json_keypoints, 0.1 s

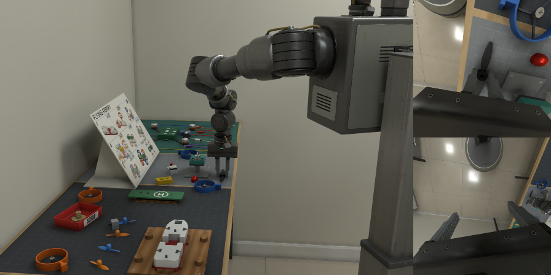R 369 -116 475, 0 0 -100, 0 100 0, 110. L 579 269 14, 0 0 -100, 36 93 0, 22. Camera -937 757 619, 92 -26 -28, -27 -96 0
{"right": {"points": [369.2, -115.5, 594.9, 369.1, -180.5, 474.9, 369.1, -50.5, 474.9]}, "left": {"points": [578.9, 268.8, 133.7, 586.4, 288.6, 13.7, 571.3, 248.8, 13.7]}}

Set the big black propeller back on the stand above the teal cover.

{"right": {"points": [369.2, -115.5, 595.1, 369.1, -180.5, 475.1, 369.1, -50.5, 475.1]}, "left": {"points": [579.0, 268.8, 141.5, 582.8, 278.8, 21.5, 575.2, 258.7, 21.5]}}
